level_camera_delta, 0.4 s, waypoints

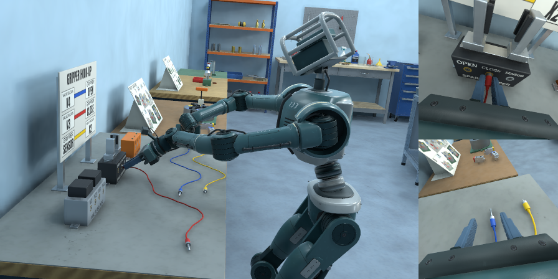R -59 550 2089, 1 57 82, 100 0 -1, 52. L -267 554 1656, -82 58 3, 4 0 100, 15. Base. Camera 608, 2 25 97, 100 -7 0

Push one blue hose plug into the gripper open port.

R506537510501502500475 L518478500500499500516 B500500500
